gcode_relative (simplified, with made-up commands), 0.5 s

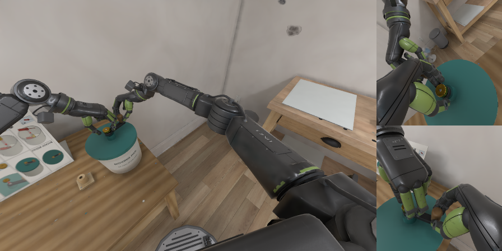R 591 157 233, -30 45 -84, 68 72 14, 15, tips 15 32 124, 23 63 125, 7 61 124, -10 43 56, -22 41 51. L 536 214 229, -1 0 -100, -34 94 0, 35, tips 16 -22 124, 24 -72 125, 6 -72 125, -9 -40 63, -21 -39 57. Base. Camera 103 -17 622, 68 -18 -72, -25 -97 0

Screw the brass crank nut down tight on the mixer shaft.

T1 G91 G1 X0.0 Y-0.3 Z0.0 A0.0 B0.0 C0.0 S0.0
T1 M100 (thumb) -1.4 0.1 1.0
T2 G91 G1 X-0.7 Y-2.6 Z0.7 A0.4 B-0.1 C46.6 S35.9
T2 M100 (ring) -0.1 0.0 1.8
T2 M100 (little) -0.5 0.3 2.9
